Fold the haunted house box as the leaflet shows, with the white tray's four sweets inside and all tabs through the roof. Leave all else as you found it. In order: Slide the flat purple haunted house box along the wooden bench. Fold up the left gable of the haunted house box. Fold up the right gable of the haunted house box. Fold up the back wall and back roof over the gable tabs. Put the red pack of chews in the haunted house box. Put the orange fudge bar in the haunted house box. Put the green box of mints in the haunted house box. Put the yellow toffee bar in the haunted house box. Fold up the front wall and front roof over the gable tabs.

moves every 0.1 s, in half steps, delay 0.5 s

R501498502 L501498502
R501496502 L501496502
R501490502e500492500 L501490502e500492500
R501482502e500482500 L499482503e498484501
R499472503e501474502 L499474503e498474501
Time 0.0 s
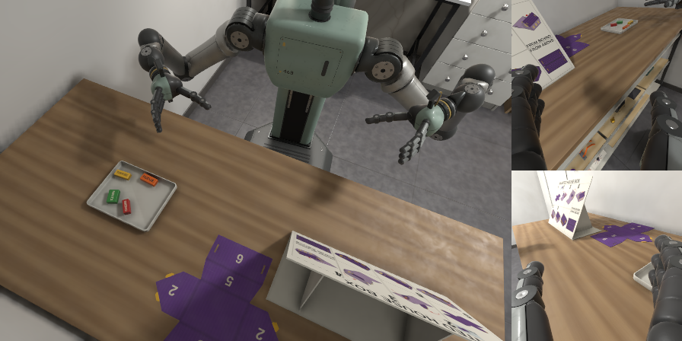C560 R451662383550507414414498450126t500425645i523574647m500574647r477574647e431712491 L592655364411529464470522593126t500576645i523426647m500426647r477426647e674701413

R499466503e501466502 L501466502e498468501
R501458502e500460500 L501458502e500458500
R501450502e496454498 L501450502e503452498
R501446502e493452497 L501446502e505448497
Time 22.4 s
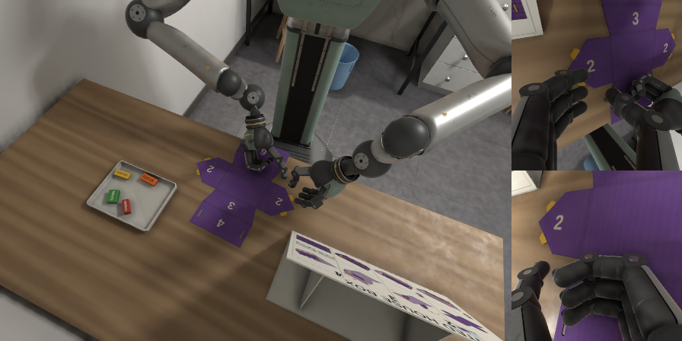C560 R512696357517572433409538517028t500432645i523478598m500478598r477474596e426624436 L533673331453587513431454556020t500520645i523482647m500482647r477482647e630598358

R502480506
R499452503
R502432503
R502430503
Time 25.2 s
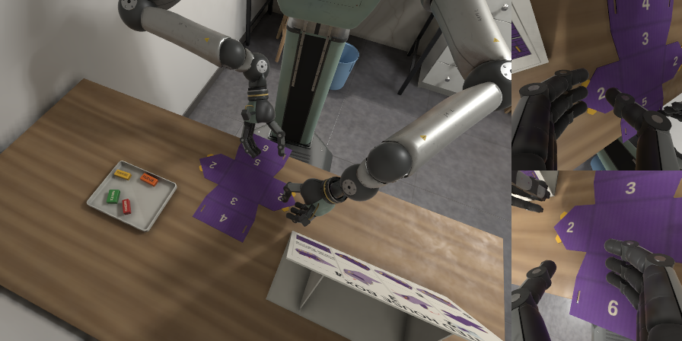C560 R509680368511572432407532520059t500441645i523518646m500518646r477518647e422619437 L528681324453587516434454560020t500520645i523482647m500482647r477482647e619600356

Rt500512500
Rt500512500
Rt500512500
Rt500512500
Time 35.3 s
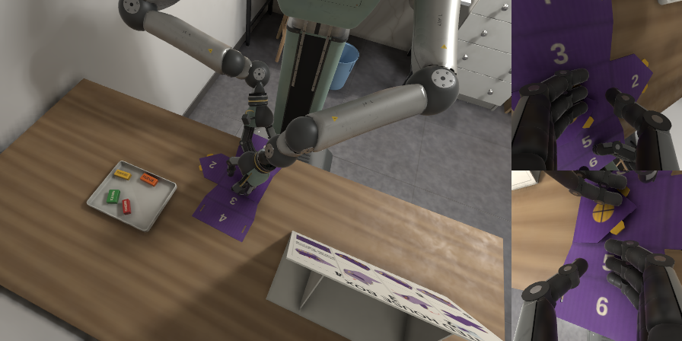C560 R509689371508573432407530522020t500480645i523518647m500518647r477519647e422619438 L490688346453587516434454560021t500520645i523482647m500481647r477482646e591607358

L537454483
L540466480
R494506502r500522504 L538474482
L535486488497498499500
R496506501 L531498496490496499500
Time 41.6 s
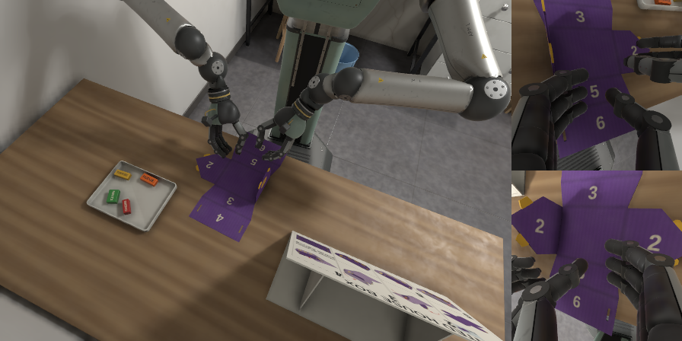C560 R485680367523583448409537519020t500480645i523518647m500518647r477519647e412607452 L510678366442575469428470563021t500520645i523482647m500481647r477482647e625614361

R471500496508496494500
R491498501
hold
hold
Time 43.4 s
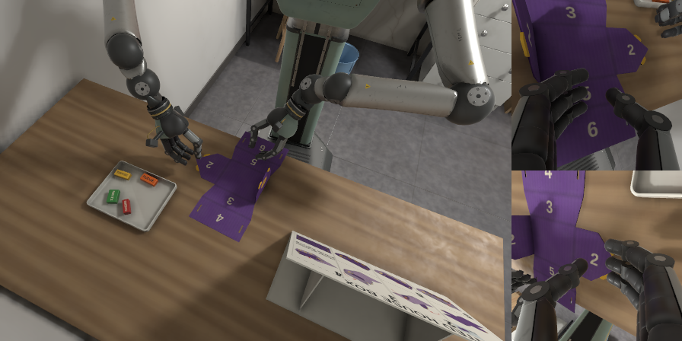C560 R458683363540587471413546519020t500480645i523518647m500518647r477519647e410601454 L506683368441573466428471563021t500520645i523482647m500481647r477482647e620619362

hold
Lr500497502
Rr500504502 Lr500496503
Rr500505502
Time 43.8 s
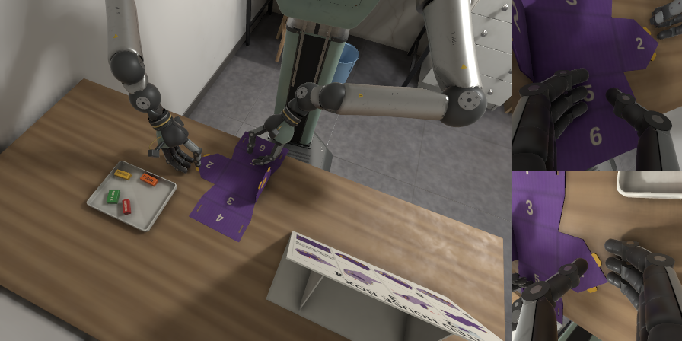C560 R457692362540587472413546518020t500480645i523518647m500518647r477518646e411605452 L505689368441573466427471562021t500520645i523482647m500481647r477482646e620622364

R513502501r500506502 L501508504r500495503
R523502499 L501512504r500494503
R527502497r500507503 L501512504501500502500r500493503
R525502498
R521498498 Lr500492504
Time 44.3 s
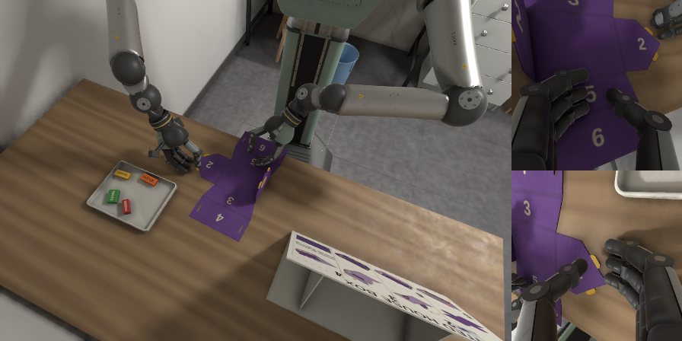C560 R457693362540587472413546518020t500480645i523518647m500518647r477515645e411605452 L505689368441573465427471562021t500520645i523482647m500481647r477484645e620622364

R516492499 Lr500491504
R513488501
R506484501r500496500 Lr500490504
R489492505r500493499 Lr500489504
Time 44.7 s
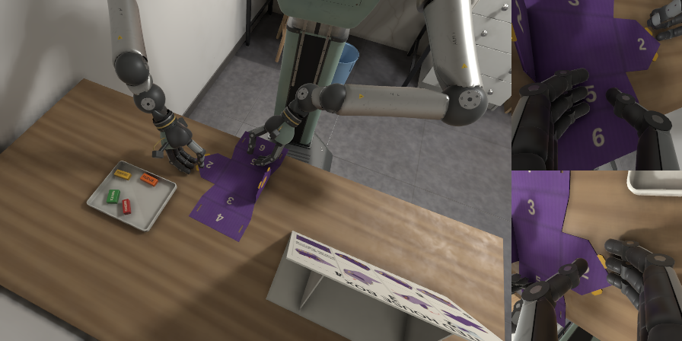C560 R459692361540587472413545518020t500480645i523518647m500518647r477520646e412605451 L505689368441573465427471562021t500520645i523482647m500481647r477485645e620622364

R474502508r500491498 Lr500488504
R477516506r500494498 Lr500487505
R494520502
R509514499r500499499 Lr500487505
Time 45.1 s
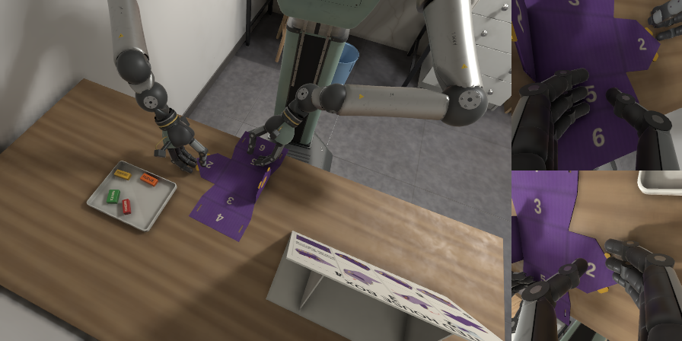C560 R461690361540587472413545518020t500480645i523518647m500518647r477527649e412605450 L505690368441573465427471562021t500520645i523482647m500481647r477485645e620622364

R518506498e503502491 Lr500486505
R525504498r500503501e504500488
R524502496r500504502 Lr500485505
R521496498r500503502 Lr500485504
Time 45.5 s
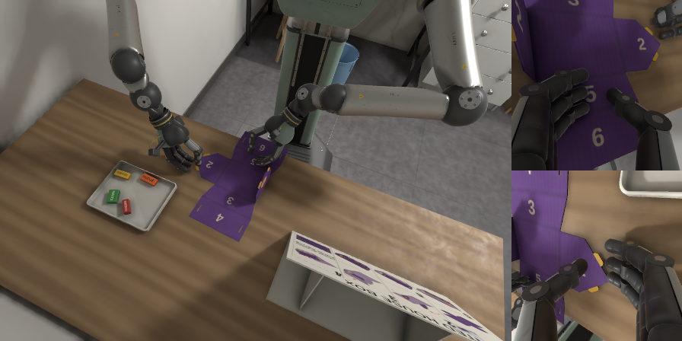C560 R457692362540587472413546518020t500480645i523518647m500518647r477519647e411604452 L505689368441573465427471562021t500520645i523482647m500481647r477484646e620622364

R516490499 Lr500485504
R513486498r500498501
R513480498r500495500
R517470496r500491499 Lr500484505
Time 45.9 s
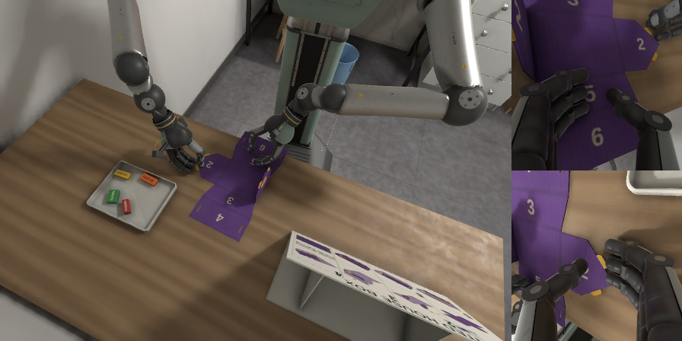C560 R460692361540587472413546518020t500480645i523518647m500518647r477519646e412605451 L505689368441573465427471562021t500520645i523482647m500481647r477483646e620622364

R520462494r500488497 Lr500483505
R523460492r500485496
R528460488r500482495
R533464488r500479494 Lr500483505
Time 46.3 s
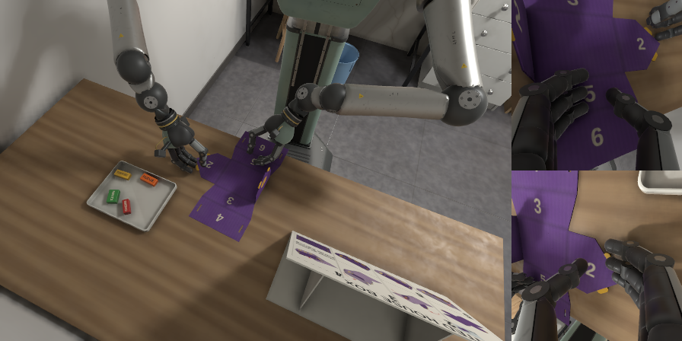C560 R461690361540587472413545518020t500480645i523518647m500518647r477527649e412604450 L505689368441573466427471562021t500520645i523482647m500481647r477483646e620622364

R534468487r500477494
R529484493r500477493
Rr500480494 Lr500483505
Rr500486496
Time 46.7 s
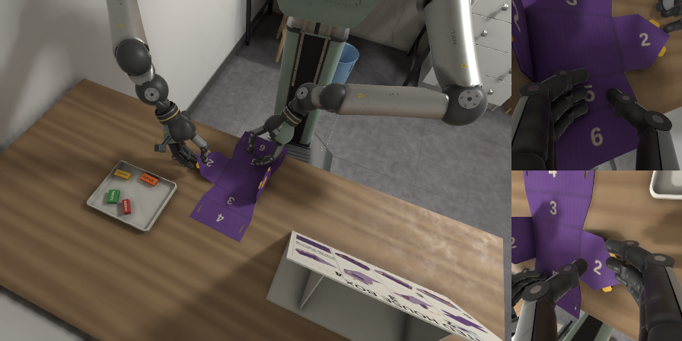C560 R463683360539588472412545518020t500480645i523518647m500518647r477530649e411602450 L505689368441573465427471562021t500520645i523482647m500481647r477483646e620622364

Rr500493500 Lr500482505
Rr500499501
R500496500r500503502
R498496501r500506503
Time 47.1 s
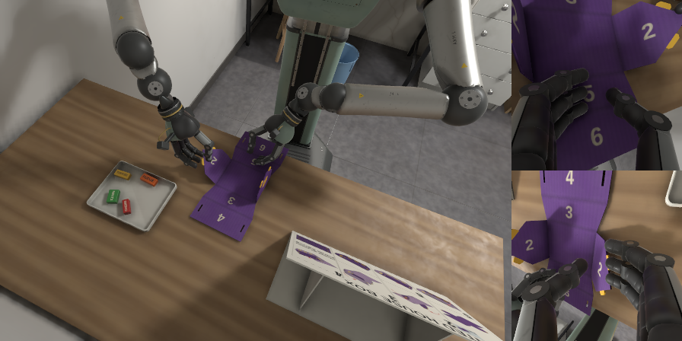C560 R467677357539588471412545518020t500480645i523518647m500518647r477514644e412600447 L505689368441573466427471562021t500520645i523482647m500481647r477482646e620622364

R497496499r500507503 Lr500481505
Rr500507502
Rr500507501
Rr500506501
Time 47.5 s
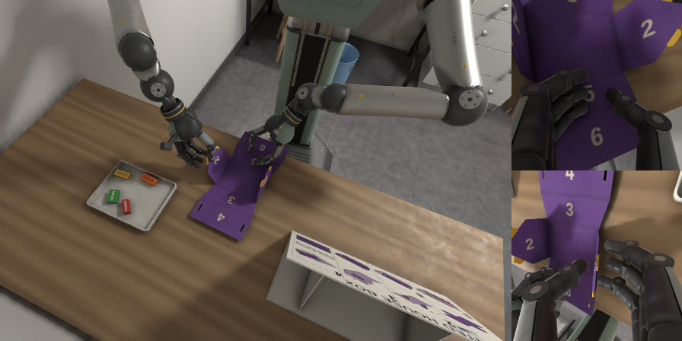C560 R468678358540587472413546518020t500480645i523518647m500518647r477506643e412601447 L505689368441573466427471562021t500520645i523482647m500481647r477482646e620622364

Rr500504501
Rr500503500
Lr500480506
Rr500499500
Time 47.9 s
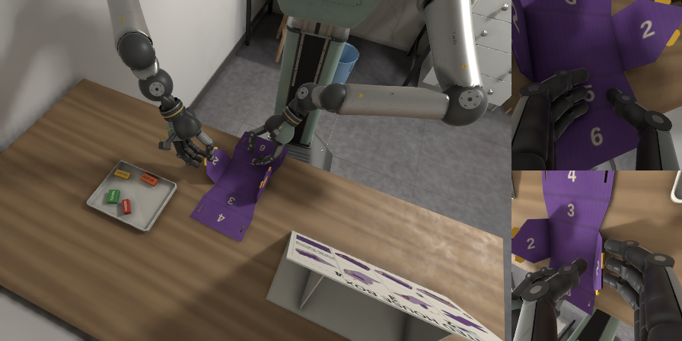C560 R468677358540587471413546518020t500480645i523518647m500518647r477514646e412601447 L505689368441573466427471562021t500520645i523482647m500481647r477482646e620622364

hold
R508494497r500498500 Lr500480505
R523482487500498500500 L500514500
R539474479r500498499
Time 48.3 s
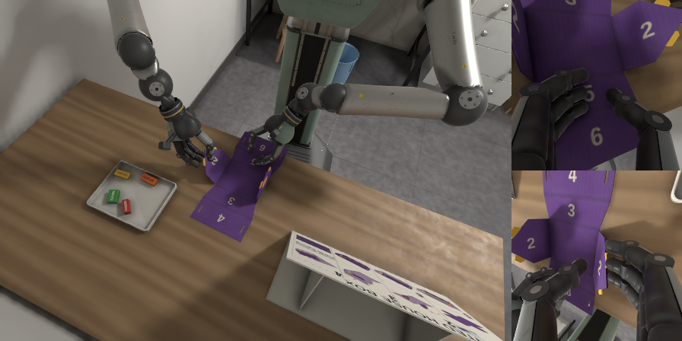C560 R468677358540587471413546518020t500480645i523518647m500518647r477520647e412601447 L505689368441573466427471562021t500520645i523482647m500481647r477482646e620622364

R547476476
R549484477
R551492475 L500512500r500480504
R552502477
R553514481
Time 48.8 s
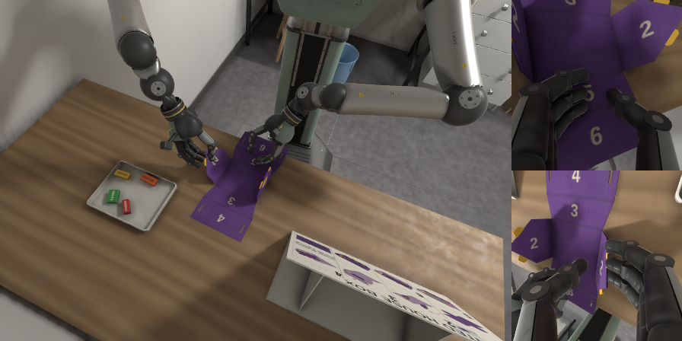C560 R470675357540587472413546517020t500480645i523518647m500518647r477519647e412600445 L505689368441573466427471562021t500520645i523482647m500481647r477482647e620622364

R550526485 L502510499
R544538487r500499500
R539546490
R532550493m500503501
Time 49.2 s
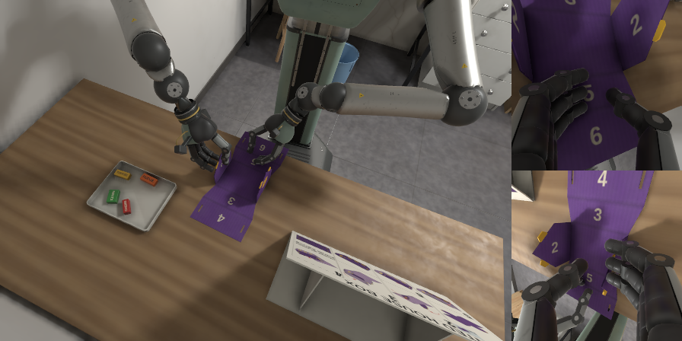C560 R480672351540587472413546517020t500480645i523518647m500518647r477519646e416601437 L505689368441573466427471562021t500520645i523482647m500481647r477482647e620622364

R525542490r500501501 L502508499
R516538492500500500500
R513532494 Lr500482504
R506518498
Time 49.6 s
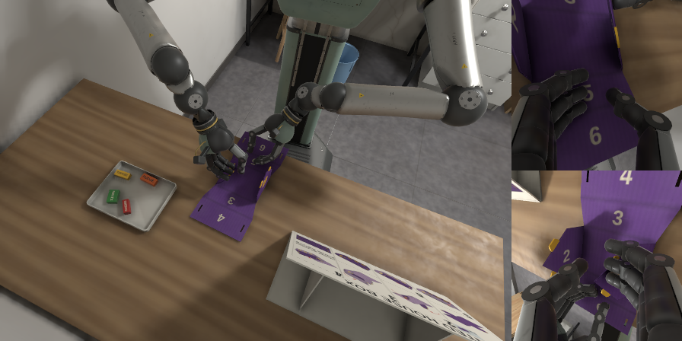C560 R491677347540587471413546517018t500480645i523518647m500516646r477518646e421605430 L505689369441573466428470562021t500520645i523482647m500481647r477481647e620622364

R503504501
Rr500501500 Lr500483503
hold
Lr500484503
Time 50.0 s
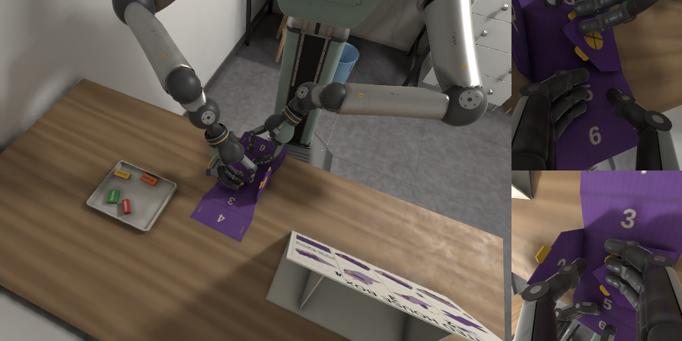C560 R496686345540587472413546517020t500480645i523518647m500518646r477518647e425610426 L505689369441573466428470562021t500520645i523482647m500481647r477480647e620622364

hold
hold
Rr500501500
Lr500485503
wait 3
Lr500486503
R503502501
hold
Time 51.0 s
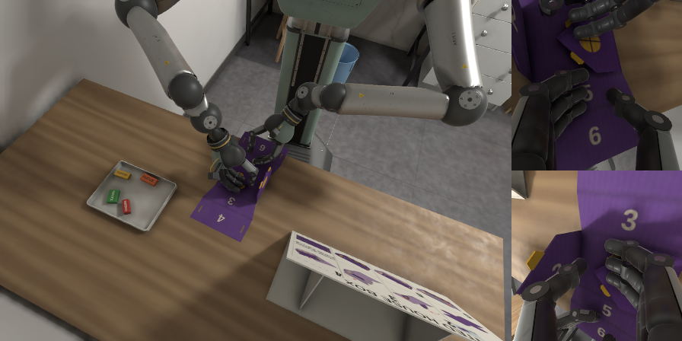C560 R497689345540587472413546517020t500480645i523518647m500518646r477518646e426611426 L505689369441573466428470562021t500520645i523482647m500481647r477481647e620622364

hold
R493478507
R480454513
R470448516 L502506499r500486504
R463456520
R461466521 L502504499
R464478522500500500500 Lr500487504
R473490521498502504500 Lr500488503
R480500521496506508500
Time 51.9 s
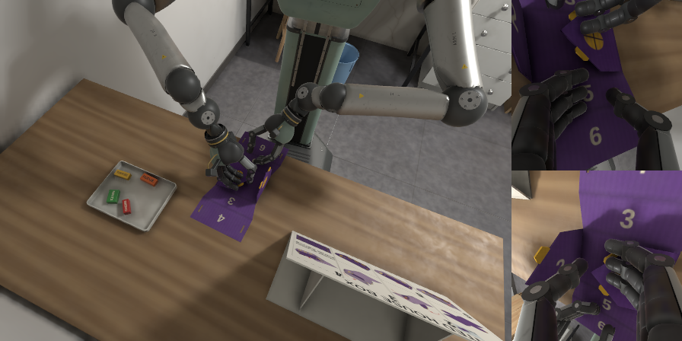C560 R495684346540587472413546517020t500480645i523518647m500518646r477518646e424609427 L505689368441573466428470562021t500520645i523482647m500481647r477481646e620622364

R487506521494508509500
R492508520494508509500
R495508521494506509500 Lr500489503
R497508517496504508500e493496512
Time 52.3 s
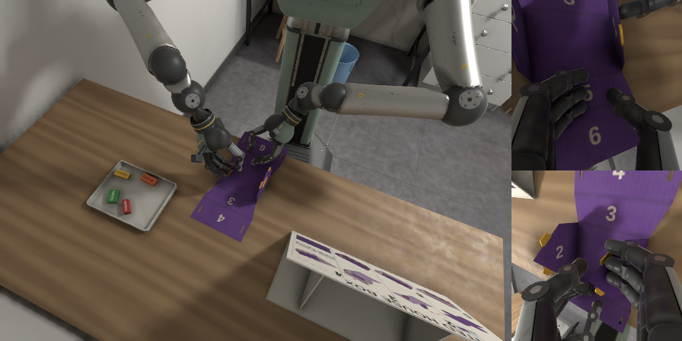C560 R487677350540587471413546517020t500480645i523518647m500518646r477519647e419604434 L505689369441573466428470562021t500520645i523482647m500481647r477480647e620622364

R496506515496504508500
R497506514494506506500
R497508517496506505500 Lr500490503
R497506514496504505500 Lr500490502
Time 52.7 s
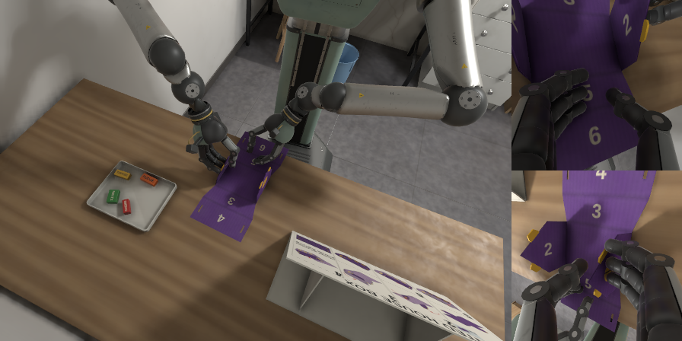C560 R483678354533588466411541520020t500480645i523518647m500518646r477519647e416604439 L505689369441573466428470562021t500520645i523482647m500481647r477480647e620622364

R498504508498502504500
hold
hold
R503498501 Lr500490503
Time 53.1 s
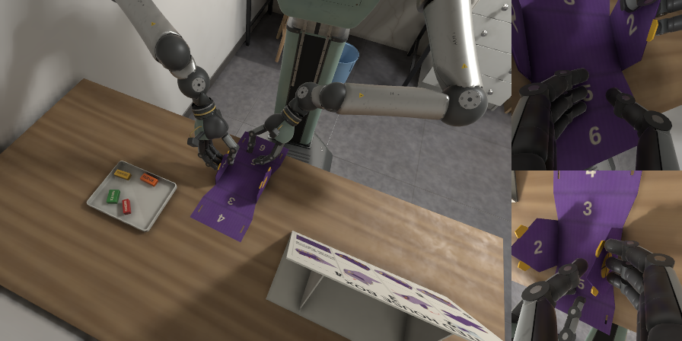C560 R482679358527588461410538521020t500480645i523518647m500518646r477519647e414604443 L505689369441573466428470562021t500520645i523482647m500481647r477481647e620622364

Lr500491503
hold
R501498502
R498500504
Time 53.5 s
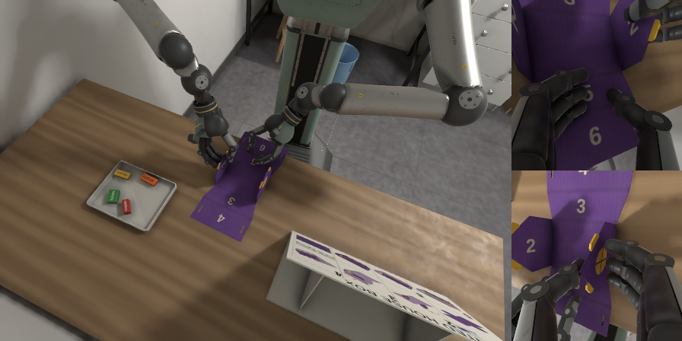C560 R481681360524588459409536523020t500480645i523518647m500518646r477519647e414604444 L505689368441573466428470562021t500520645i523482647m500481647r477481647e620622364

R493500504
R493500504
R493500504
R493500504
R495500503
Lr500492503
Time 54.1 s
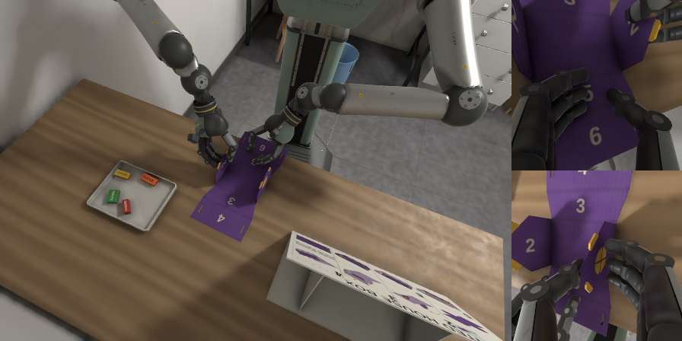C560 R481681360524588459409536523020t500480645i523518647m500518646r477519647e414604444 L505689368441573466428470562021t500520645i523482647m500481647r477481647e620622364

hold
hold
R507498500 Lr500492502
R511498498
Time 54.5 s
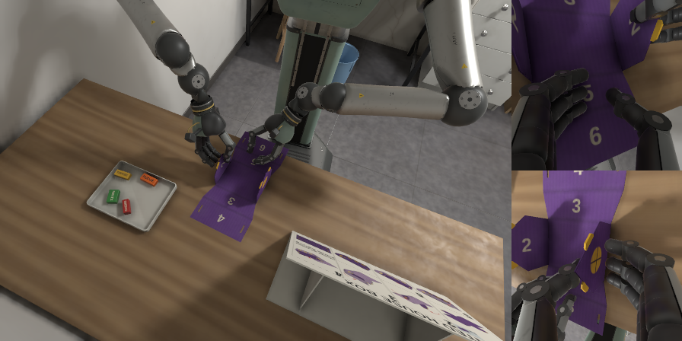C560 R479681361524588459409536523020t500480645i523518647m500518646r477519647e413604446 L505689368441573466428470562021t500520645i523482647m500481647r477481647e620622364

R509498496
R509498496
R511498498
R509498496
hold
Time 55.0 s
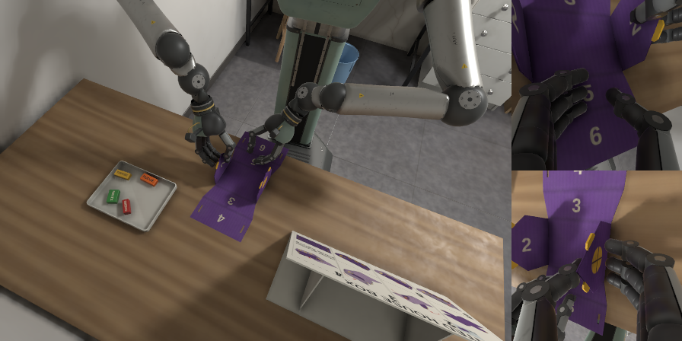C560 R479681361525588459409536523020t500480645i523518647m500518646r477519647e413604446 L505689368441573466427470562021t500520645i523482647m500481647r477481647e620622364

R504500499
hold
hold
R501498502
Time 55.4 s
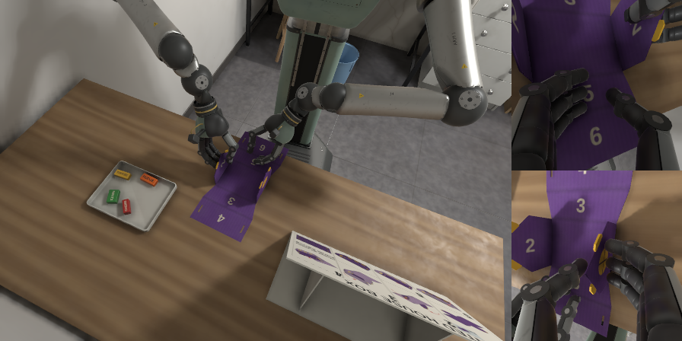C560 R481681360525588459409536523020t500480645i523518647m500518646r477519647e414604444 L505689368441573466427470562021t500520645i523482647m500481647r477481647e620622364

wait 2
R495496503
R488488508
R493466512
R497448509 L502500499
R474446491496508498500 L502490499
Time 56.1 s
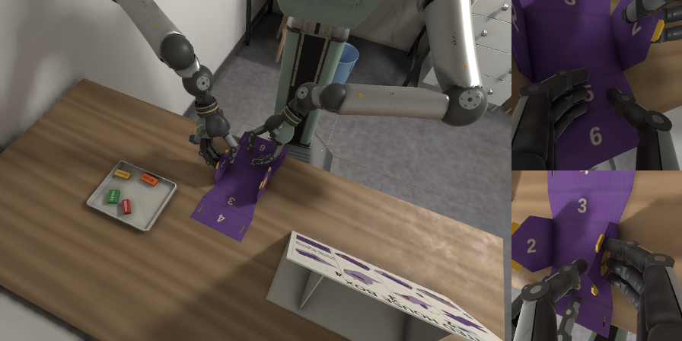C560 R482681359524588459409536523020t500480645i523518647m500518646r477519647e414605444 L505689368441573466427470562021t500520645i523482647m500481647r477481646e620622364

R450454469492518496500 L502478499497500499500
R432470449490526492500 L501478502494494494500r500498501
R426486437487530492500 L499484503488486489500r500505499
R434512426487530492500 L497488499484480487500r500507498e436536512
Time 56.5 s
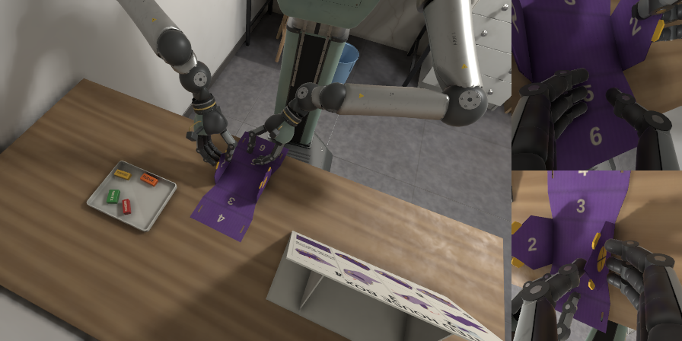C560 R480677361525588459409536523020t500480645i523518647m500518646r477519647e413603445 L505689368441573466427470562021t500520645i523482647m500481647r477481646e620622364

R448534419484530491500 L496486493481480486500r500506498e427558527
R460550416484532491500 L491490482484482487500e431558530
R468554420486530493500 L485494471487486492500e443536526
R478550431487526495500 L483498463490488492500e456516513
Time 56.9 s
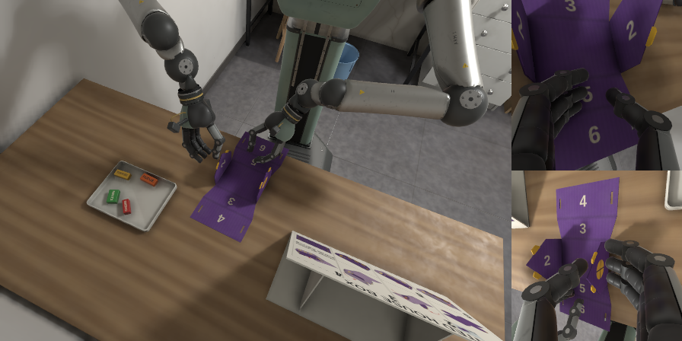C560 R470668354522585452414540531020t500480645i523518647m500518646r477519647e411599449 L505686368443573463426473562021t500520645i523482647m500481647r477474649e618621363

R483542446491522497500 L482500462491492494500e463498506
R491522472494512499500 L480500463493492493500e463492496
R500506493497504499500 L482502462493492493500e465490495
L480498463492492496500e469484494
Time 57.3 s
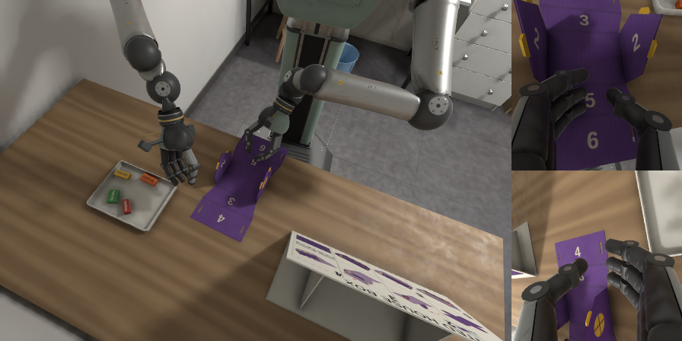C560 R458674336516578440426550546020t500480645i523518647m500518646r477519647e413605447 L504684366456573448416487553021t500520645i523482647m500481647r477481647e604631367

L483500468493494497500
L491498480496496498500
hold
hold
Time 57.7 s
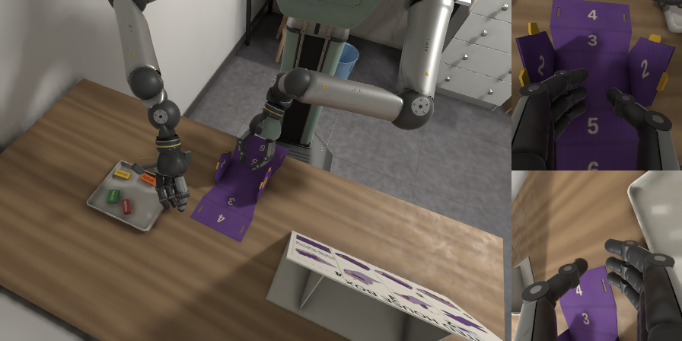C560 R453683324509574433435555553020t500480645i523518647m500518646r477519647e417611441 L500684357464572441412495548021t500520645i523482647m500481647r477481647e596632369

hold
hold
hold
hold
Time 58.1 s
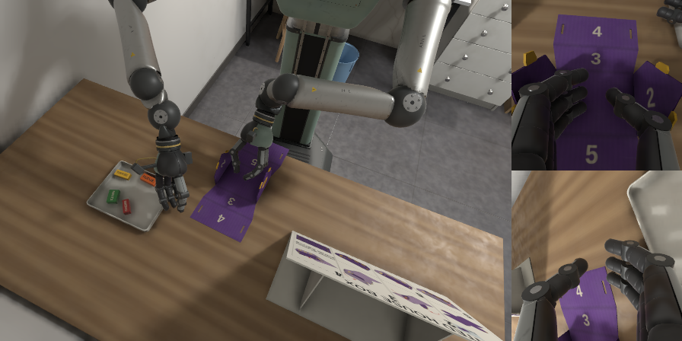C560 R453683324508573433436556553020t500480645i523518647m500518646r477519647e417611442 L496684350469571436410500544021t500520645i523482647m500481647r477481647e590630368

hold
R504496502
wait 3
R509520496 L504504502t500496500i500504500m500504500r500504500
R516538492 L504512502t500495500i500506500m500506500r500505500
R514536493 L503516501t500495500r500505500
